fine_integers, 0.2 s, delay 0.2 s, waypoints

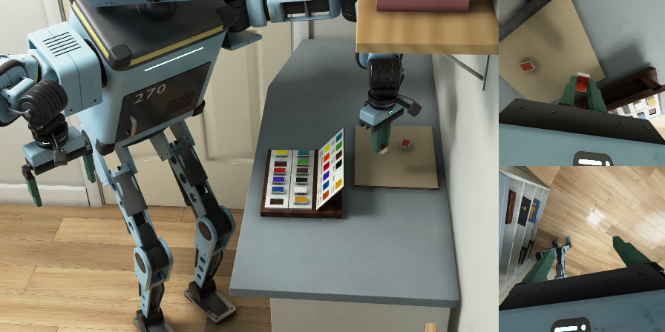R 420 -426 279, 0 0 -100, 0 -100 0, 110. L 559 336 106, 0 1 -100, 10 -100 -1, 21. Base. Camera 1687 -821 1286, -66 44 -61, 59 81 -5
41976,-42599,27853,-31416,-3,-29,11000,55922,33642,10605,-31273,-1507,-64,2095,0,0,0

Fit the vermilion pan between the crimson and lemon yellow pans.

41983,-42612,27752,-31415,0,-9,11000,49152,26910,14226,-30842,-5459,60,1595,-5,-15,-7
